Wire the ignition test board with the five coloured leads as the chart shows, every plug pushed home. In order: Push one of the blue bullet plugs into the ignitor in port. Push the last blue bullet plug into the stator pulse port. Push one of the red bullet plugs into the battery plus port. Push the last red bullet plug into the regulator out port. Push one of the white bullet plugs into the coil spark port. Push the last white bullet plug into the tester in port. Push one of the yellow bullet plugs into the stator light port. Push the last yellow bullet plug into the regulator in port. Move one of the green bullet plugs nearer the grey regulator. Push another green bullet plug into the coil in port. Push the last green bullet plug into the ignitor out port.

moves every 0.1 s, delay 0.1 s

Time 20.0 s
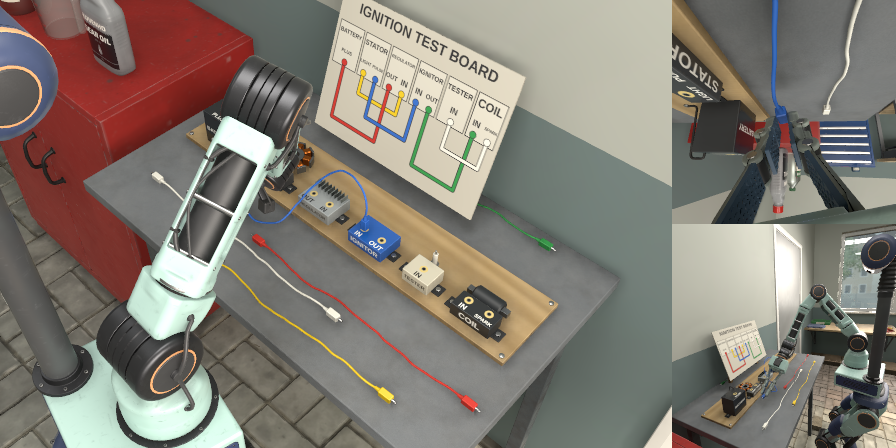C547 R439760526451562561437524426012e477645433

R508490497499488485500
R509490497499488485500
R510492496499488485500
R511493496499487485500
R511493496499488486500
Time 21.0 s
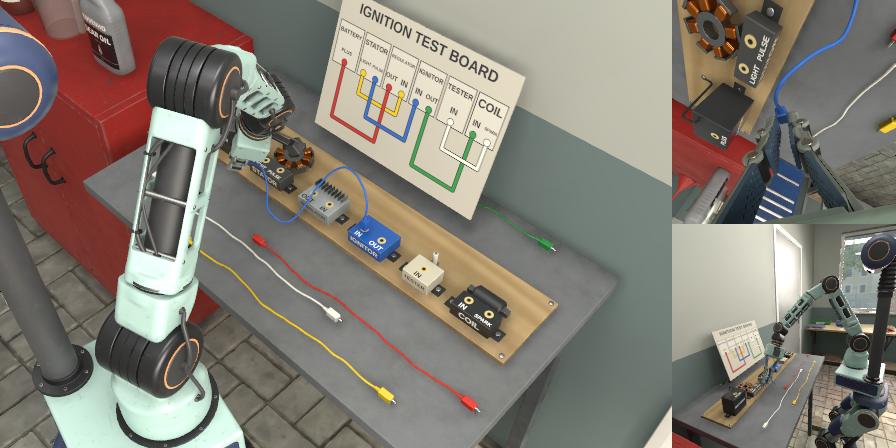C547 R451752522471587540499542409012e456634428

R510498499499489485500
R510498499500488485500
R510498500500488485500
R510500502499488485500
R509501503499489485500
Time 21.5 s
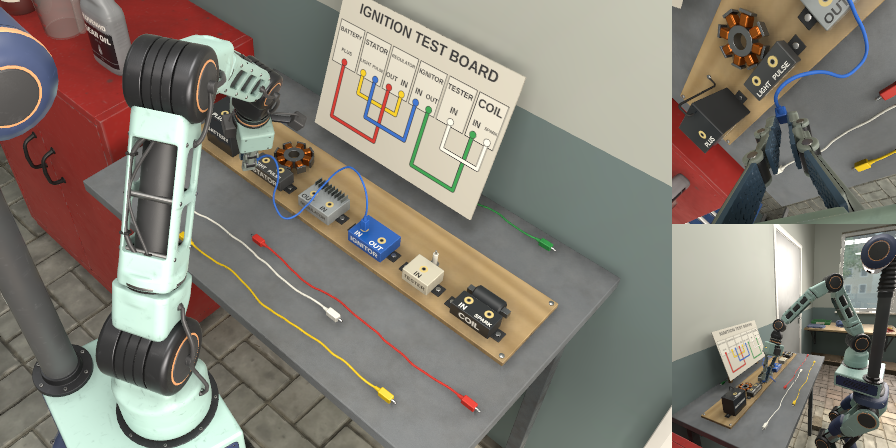C547 R457751521488593535530537412012e450633429

R509502503499488485500
R509501504499488485500
R509502505500489486500
R508504506500488485500
R508505507499488485500
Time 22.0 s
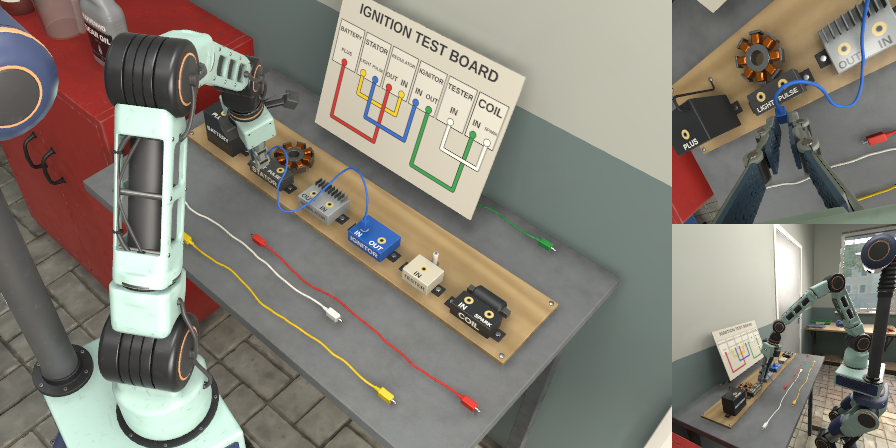C547 R462751523504594533555525420012e445634431

R508505508499489485500
R508506509500488485500
R508506509500488485500
R507506509500490487500
R504504506500494492500
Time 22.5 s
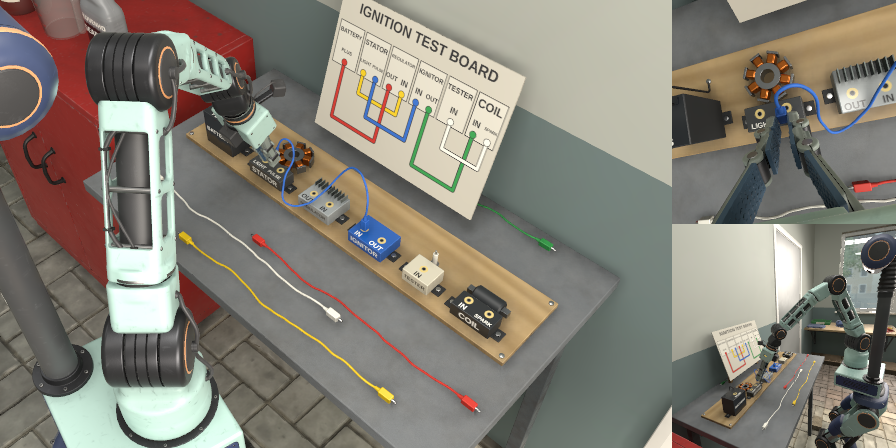C547 R467755528524591535577504437012e436637437

R502501502500498497500
hold
hold
R500500500500500500500
hold
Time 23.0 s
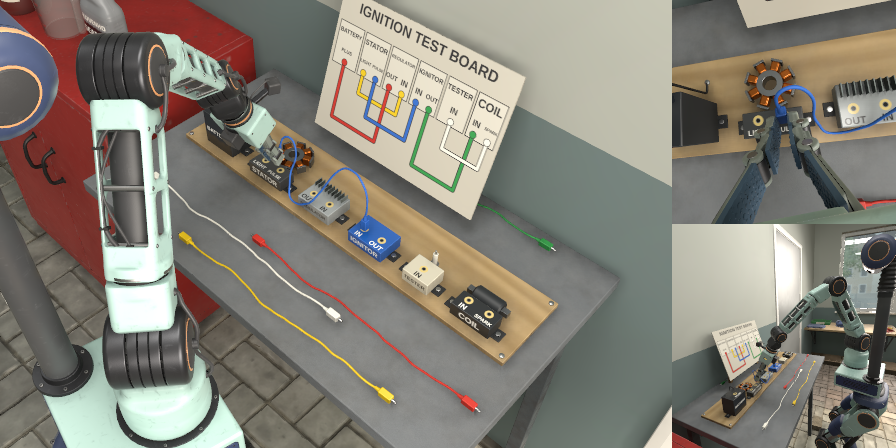C547 R467755529527589536580500440012e435637438

hold
hold
hold
hold
Re493501501
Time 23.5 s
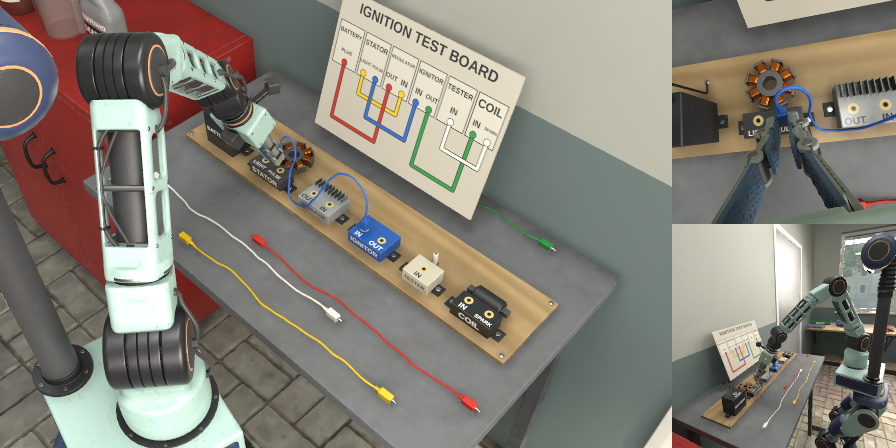C547 R467755529527589536580500440012e435637438

Re485502502
Re481503502
Re480504502
Re481504502
Re480504502
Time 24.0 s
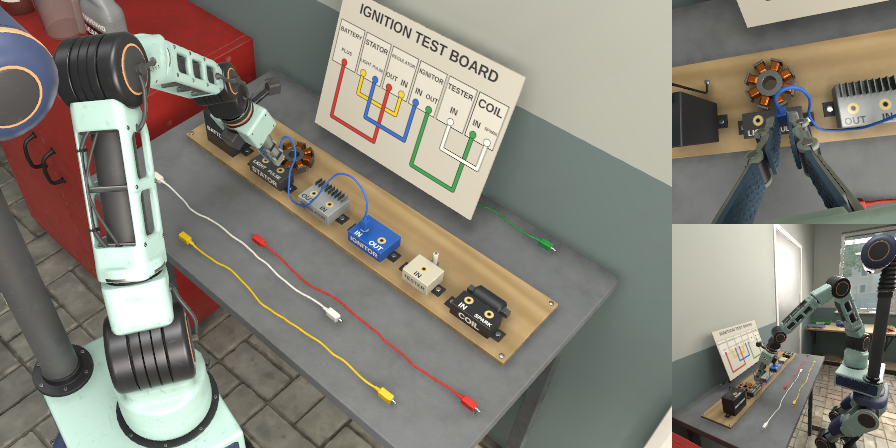C547 R467756529527590536580500440012e428638439

R500500500500500499500e480505503
Re480506502
R499500500503500497500e478506500
R499501500509500493500
R499503499513500490500
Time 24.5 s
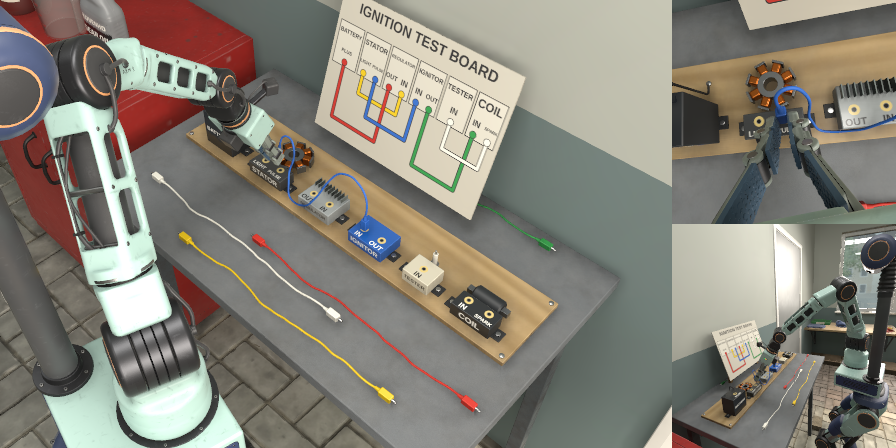C547 R467756529531586541580500440012e415641439

R499504498514500489500
R499504499514500488500
R498503499515500488500
R499503499515500488500
R499504499515500489500e463529505
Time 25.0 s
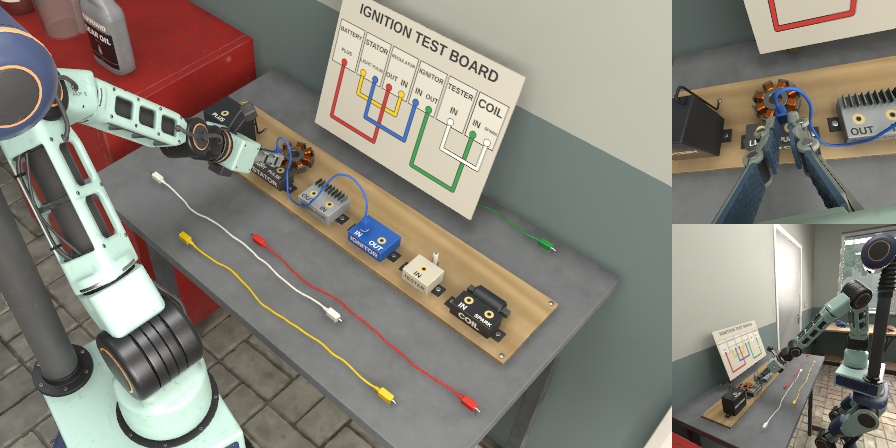C547 R467758528546566559580499440012e400647438

R500503500511499491500e473525505
R500502499506500495500
hold
R500500500500500500500
hold
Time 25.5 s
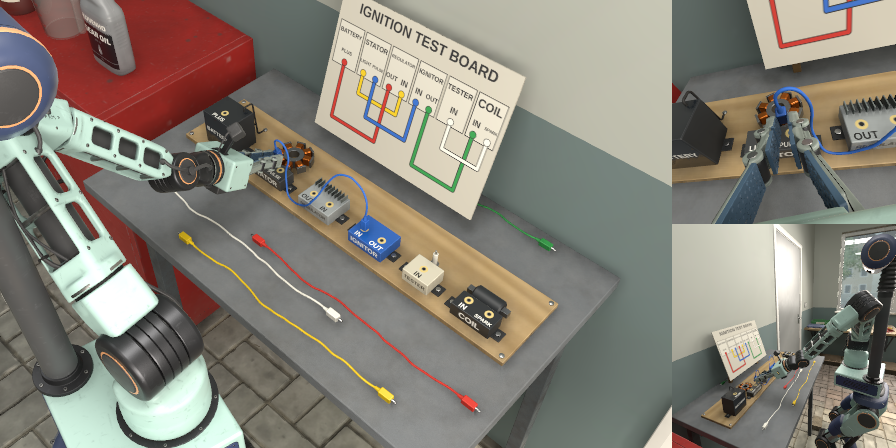C547 R467759528552553567580498440012e387658440

hold
R500499500494500505500
R500498500488500509500
R501497500486500511500
R500497500487500510500
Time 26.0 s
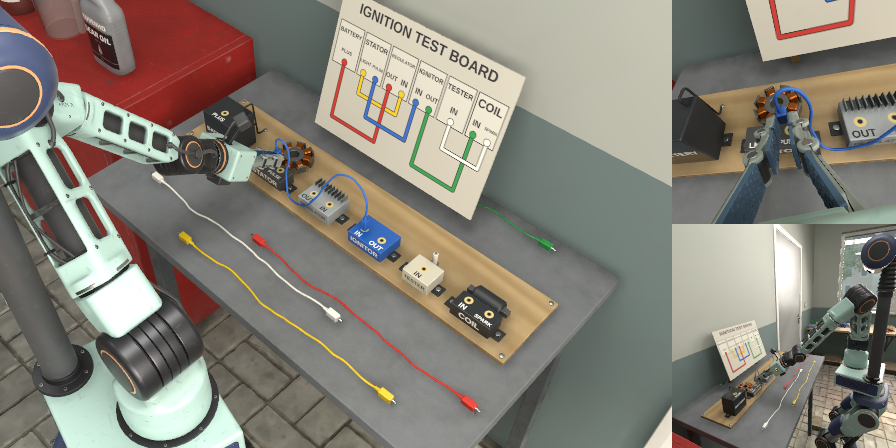C547 R467758528545566560580499440012e398649438

R501497500492500507500
R500498500
hold
hold
R501507499499500499500
